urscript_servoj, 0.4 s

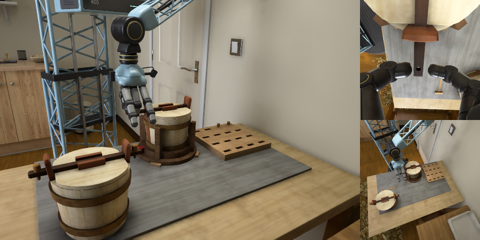R joints -34 87 -53 128 112 60 -78, 470 -141 188, -1 0 -100, 93 -36 -1, 27, tips 0 -26 158, 30 125 156, 0 24 160, -30 124 157. Torso joints 870. Base. Camera 1130 -683 471, -59 73 -34, 77 63 3
servoj([-0.5970, 1.5216, -0.9337, 2.2358, 1.9511, 1.0479, -1.3564])
rq_move(210)
set_thumb([0.000, -0.026, 0.158])
set_index([0.030, 0.125, 0.156])
set_middle([0.000, 0.024, 0.160])
set_ring([-0.030, 0.124, 0.157])
set_torso([0.870])
set_base([0.000, 0.000, 0.0000])

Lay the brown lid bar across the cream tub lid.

servoj([-0.5895, 1.5252, -0.9340, 2.2372, 1.9555, 1.0495, -1.3664])
rq_move(212)
set_thumb([0.000, -0.024, 0.158])
set_index([0.030, 0.124, 0.157])
set_middle([0.000, 0.022, 0.160])
set_ring([-0.030, 0.125, 0.157])
